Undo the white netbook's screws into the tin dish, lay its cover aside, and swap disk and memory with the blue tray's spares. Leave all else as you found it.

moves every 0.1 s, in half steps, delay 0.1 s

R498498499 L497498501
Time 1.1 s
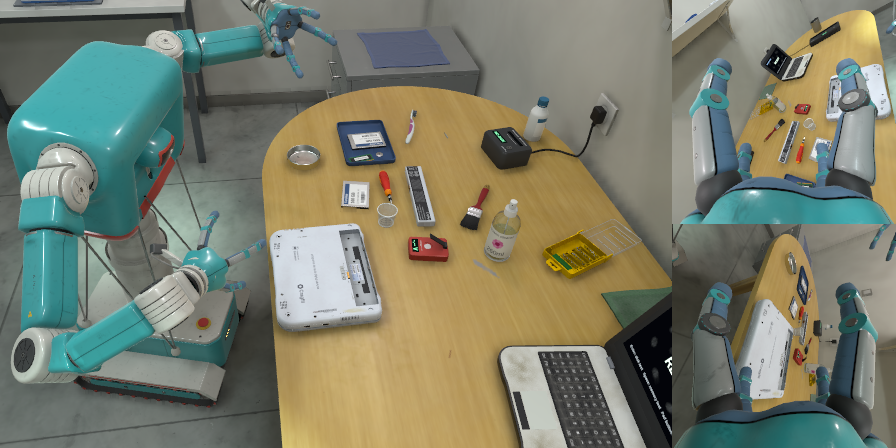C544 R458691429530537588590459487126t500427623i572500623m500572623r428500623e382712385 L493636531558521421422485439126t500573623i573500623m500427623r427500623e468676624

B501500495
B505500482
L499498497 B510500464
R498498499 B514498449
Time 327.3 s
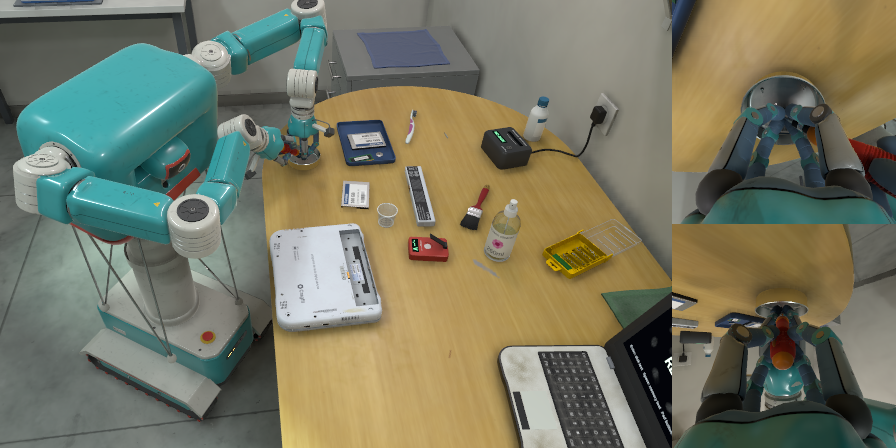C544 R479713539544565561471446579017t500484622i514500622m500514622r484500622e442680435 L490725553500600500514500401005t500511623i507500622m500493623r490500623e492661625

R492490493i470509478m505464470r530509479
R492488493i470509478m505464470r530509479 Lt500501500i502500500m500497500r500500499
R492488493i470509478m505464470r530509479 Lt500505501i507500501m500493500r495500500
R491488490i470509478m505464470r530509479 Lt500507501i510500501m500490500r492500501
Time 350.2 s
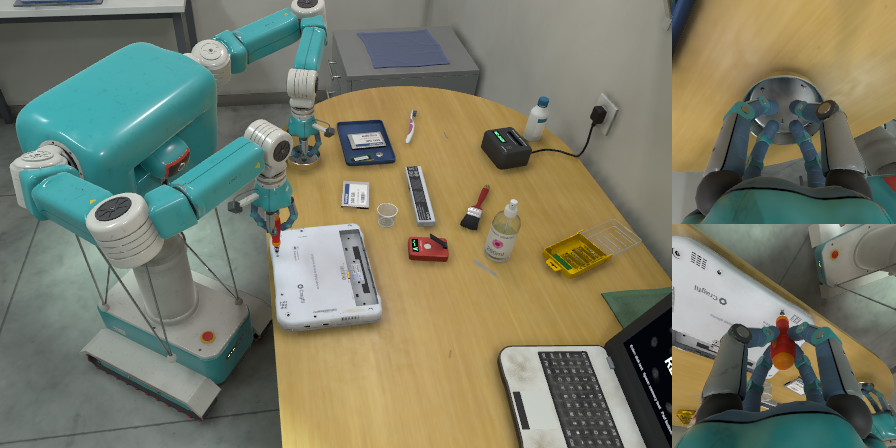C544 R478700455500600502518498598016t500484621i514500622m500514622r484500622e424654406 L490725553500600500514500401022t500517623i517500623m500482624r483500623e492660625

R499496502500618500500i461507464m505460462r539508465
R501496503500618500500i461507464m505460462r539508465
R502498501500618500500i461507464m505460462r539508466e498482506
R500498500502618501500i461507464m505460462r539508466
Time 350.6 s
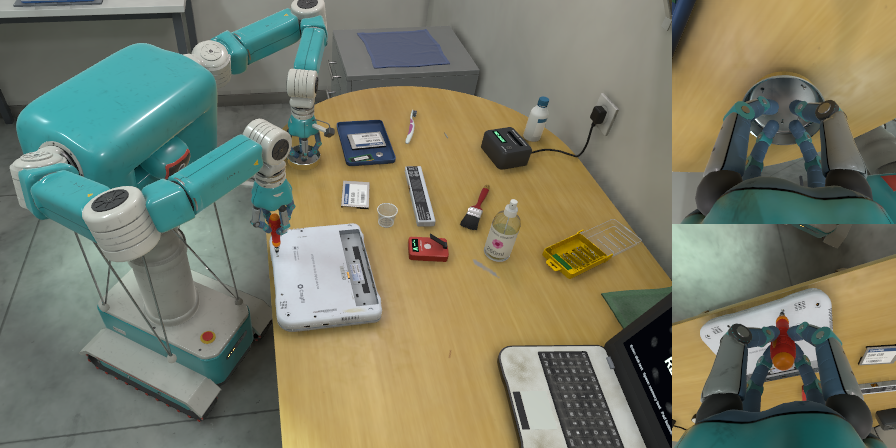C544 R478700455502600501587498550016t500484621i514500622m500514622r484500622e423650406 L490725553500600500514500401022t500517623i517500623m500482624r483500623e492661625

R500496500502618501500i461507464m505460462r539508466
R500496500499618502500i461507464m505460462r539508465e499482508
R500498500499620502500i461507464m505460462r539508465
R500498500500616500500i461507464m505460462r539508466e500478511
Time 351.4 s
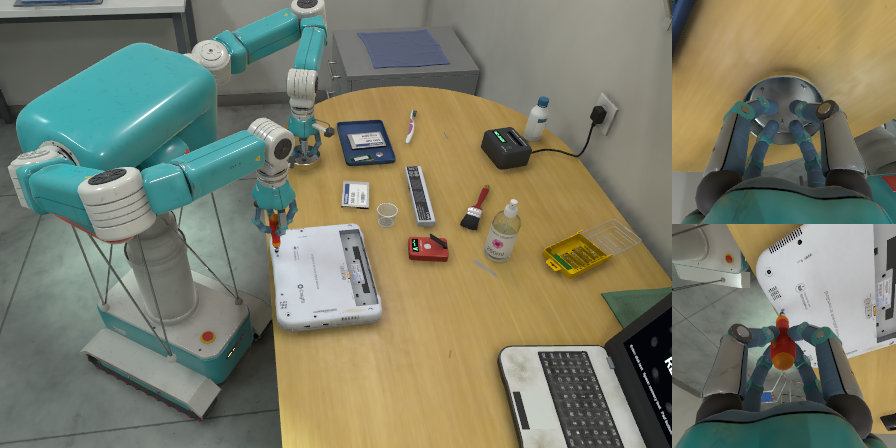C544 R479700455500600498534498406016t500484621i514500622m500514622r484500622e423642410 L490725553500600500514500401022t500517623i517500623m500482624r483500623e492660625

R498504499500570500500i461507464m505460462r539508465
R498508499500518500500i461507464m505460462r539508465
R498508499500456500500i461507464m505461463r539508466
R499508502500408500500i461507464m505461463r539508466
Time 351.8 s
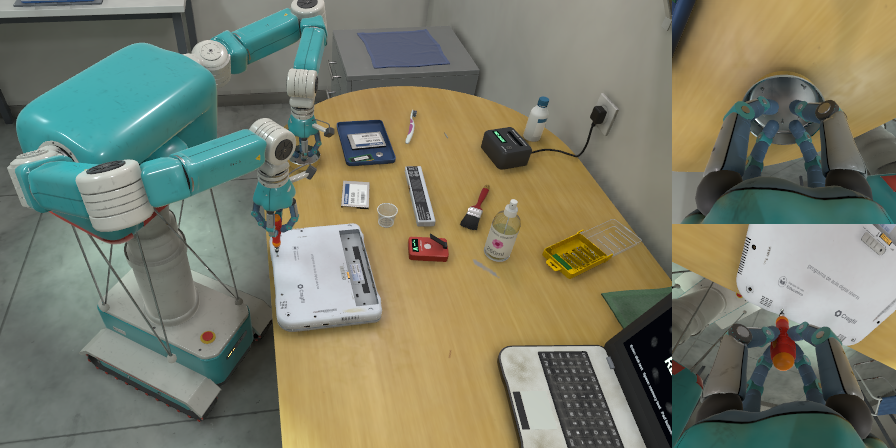C544 R479700454500600498484498401016t500484621i514500622m500514622r484500622e422640411 L490725553500600500514500401022t500517623i517500623m500482624r483500623e492660625

R499506502500384500500i461507464m505461463r539508466e505520493
R497506501500380500500i461507464m505461463r539508466
R497506501498380499500i461507464m505460463r539508466
R496506500498378499500i461507464m505461463r539508466
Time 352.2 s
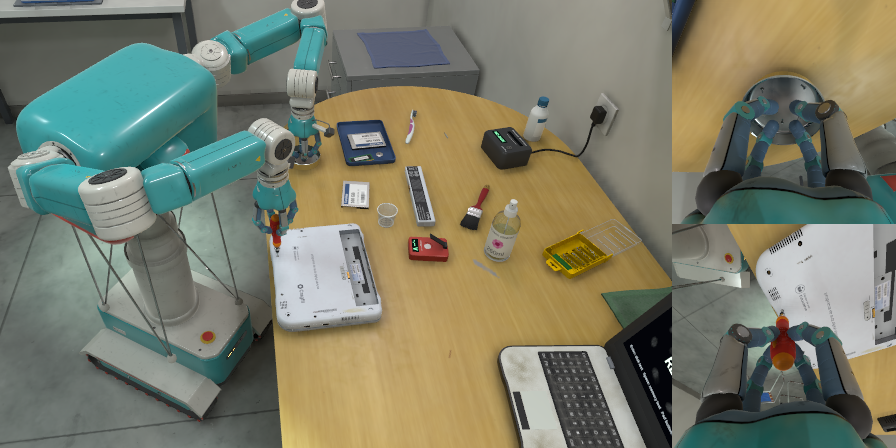C544 R479700455501600498555498416016t500484621i514500622m500514622r484500622e423643409 L490725553500600500514500401022t500517623i517500623m500482624r483500623e492661625

R496504500500378500500i461507464m505461463r539508466e503520493
R496504500500380500500i461507465m505461463r539508466
R497506501500380500500i461507465m505460463r539508466
R496504499500378500500i461507464m505461463r539508466e501520492
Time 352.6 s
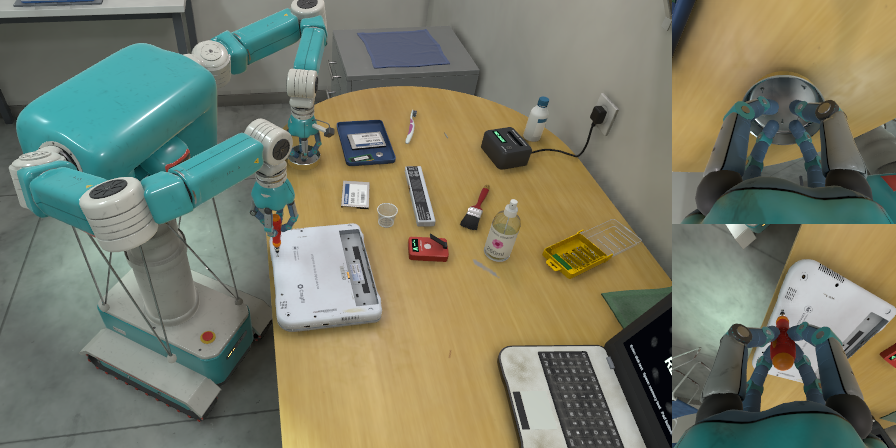C544 R479700455502600500599498488016t500484621i514500622m500514622r484500622e423647407 L490725553500600500514500401022t500517623i517500623m500482624r483500623e492661625

R496504499500378500500i461507464m505461463r539508466
R496504499498378499500i461507465m505460463r539508466
R496504499498380499500i461507465m505460463r539508466
R496504499500378500500i461507465m505461463r539508466e503518497
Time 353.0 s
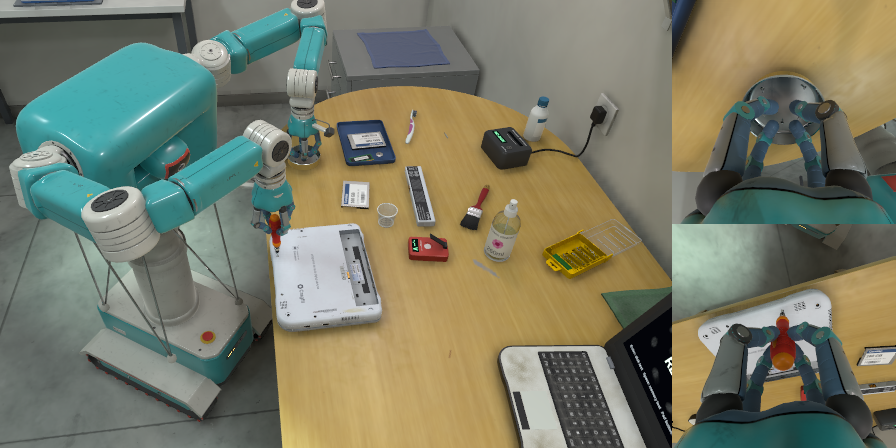C544 R478700455502600502573497568016t500484621i514500622m500514622r484500622e423651406 L490725553500600500514500401022t500517623i517500623m500482624r483500623e492660625

R498504499500378500500i461507464m505461463r539508465
R499504497500378500500i461507465m505461463r539508466
R499504497500378500500i461507465m505460463r539508466
R497504497499380497500i461508465m505460463r539508466e504514500
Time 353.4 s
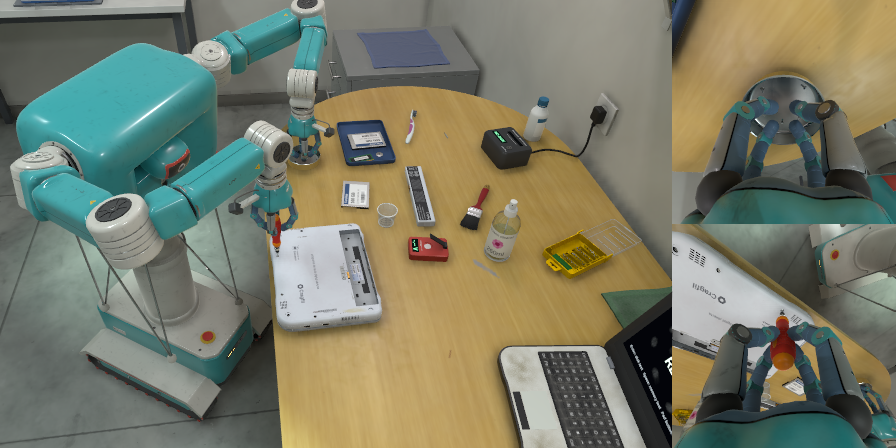C544 R478700455500600503494497600016t500484621i514500622m500514622r484500622e424655406 L490725553500600500514500401022t500517623i517500623m500482624r483500623e492661625

R499504497499378497500i461508465m505460463r539508466
R499504497500380500500i461508465m505461464r539508466
R500504500500378500500i461508464m505461463r539508465e506516502
R500504500498380499500i461508465m505460463r539508466
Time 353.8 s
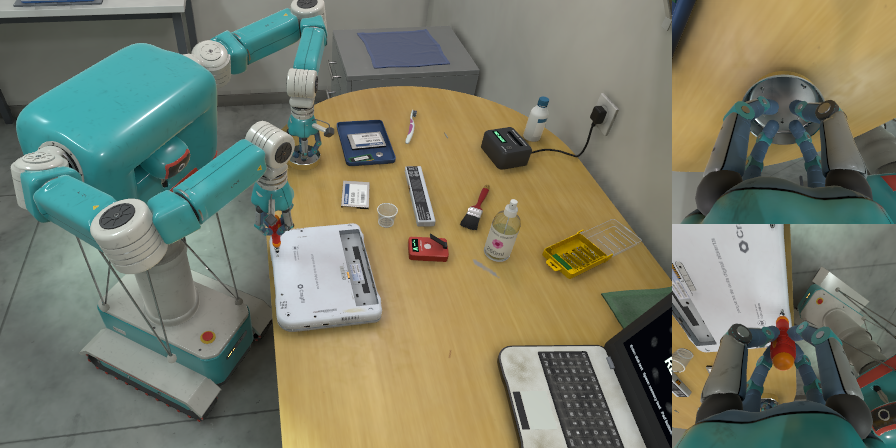C544 R478700455498600502420498559016t500484621i514500622m500514622r484500622e425658406 L490725553500600500514500401022t500517623i517500623m500482624r483500623e492661625

R501504498498380499500i461508465m505460463r539508466
R501504498500388500500i461508465m505460463r539508466e504512501
R498504499500426500500i461508464m505461463r539508466
Ri461508465m505460463r539508466
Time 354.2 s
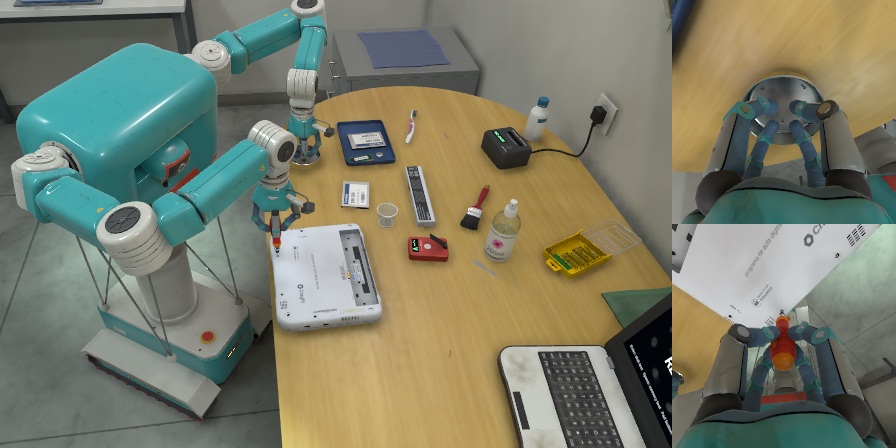C544 R478700455498600500402498479016t500484621i514500622m500514622r484500622e427660407 L490725553500600500514500401022t500517623i517500623m500482624r483500623e492661625

Ri461508465m505460463r539508466
Ri461508465m505460463r539508466
Ri461508465m505460463r539508466
R498500499i461508465m505460463r539508466
R498496499500506500500i461508465m505460463r539508466
R498494499500546500500i461508464m505460462r539508465
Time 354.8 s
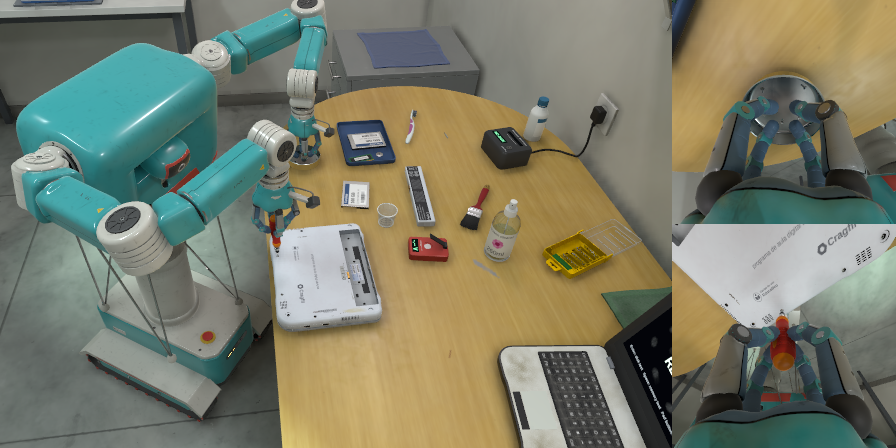C544 R478700455498600500405498468016t500484621i514500622m500514622r484500622e427660407 L490725553500600500514500401022t500517623i517500623m500482624r483500623e492661625

R497494501500590500500i461508464m505460462r539508466
R497496501500612500500t500525483i466509473m506465471r534510474e496486499
R497496501499616502500i467509474m506466472r533509475
R497496503499618502500t500528480i464508469m505461464r536509471
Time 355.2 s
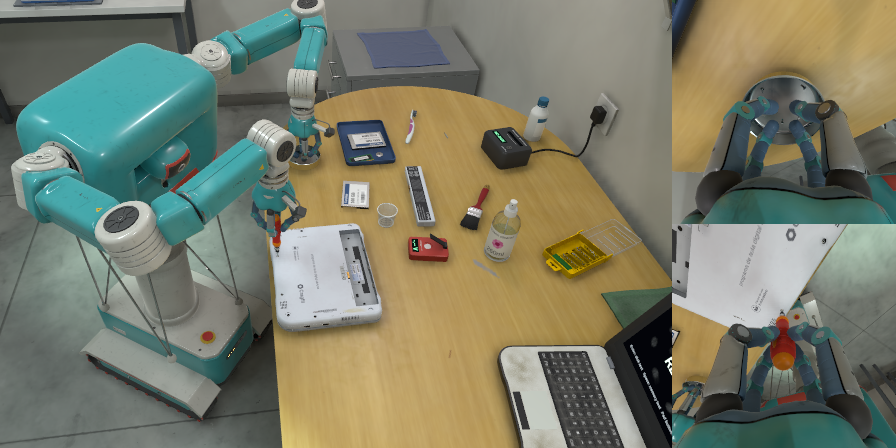C544 R478700455498600501403498522017t500484622i514500622m500514622r484500622e426658406 L490725553500600500514500401022t500517623i517500623m500482624r483500623e492660625

R497496503500618500500t500530477i461507464m504458455r539508466e494490493
R497498501500618500500i461507464m504459458r539508466
R497498501500618500500i461507464m505461463r539508466e493484497
R499498504500618500500i461507464m505462465r539508466
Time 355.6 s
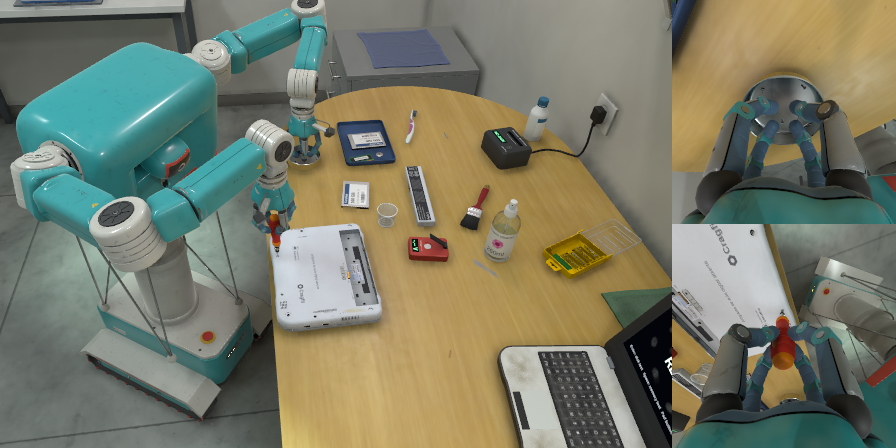C544 R478700455499600502454498589016t500484622i514500622m500514622r484500622e425656406 L490725553500600500514500401022t500517623i517500623m500482624r483500623e492660625

R499496504500618500500i461507464m505461463r539508466
R499496502502618501500i461507464m505460461r539508466e496486500
R500498500502620501500i461507464m505460461r539508466
R501496503499618502500i461507464m505460462r539508466e496478505
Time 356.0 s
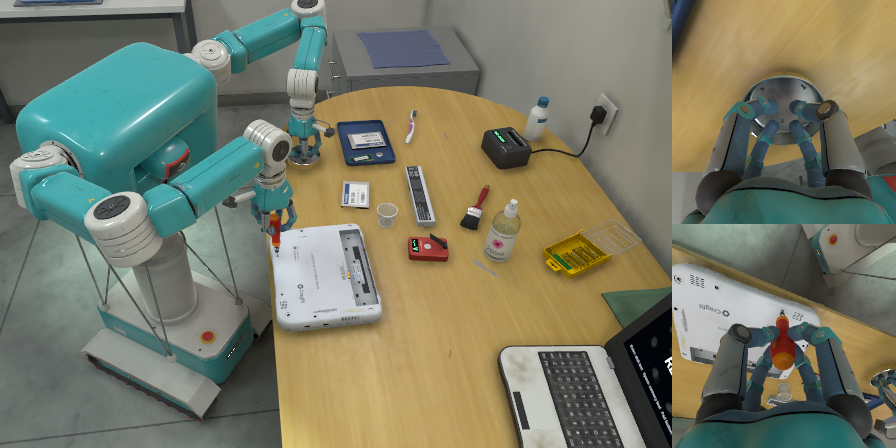C544 R478700455501600502538498592016t500484621i514500622m500514622r484500622e424653406 L490725553500600500514500401022t500517623i517500623m500482624r483500623e492661625

R501496503499616502500i461507464m505461463r539508466
R501496503500618500500i461507464m505460463r539508466
R500498500500618500500i461507464m505460462r539508466
R500498500500620500500i461507464m505460462r539508466e497478507
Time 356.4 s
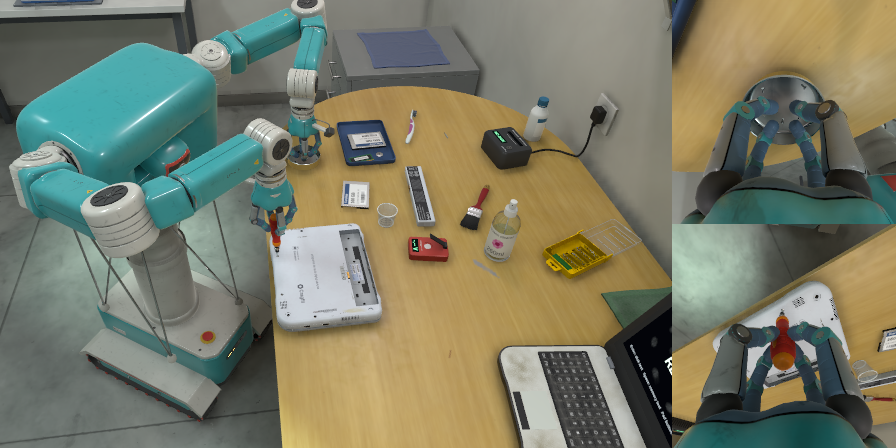C544 R478700455502600500595498530016t500484621i514500622m500514622r484500622e423649407 L490725553500600500514500401022t500517623i517500623m500482624r483500623e492660625

R500498500500618500500i461507464m505460462r539508466
R500496500500618500500i461507464m505460463r539508466
R498498499502618501500i461507464m505460462r539508466
R498498499500616500500i461507464m505460462r539508466e498478510
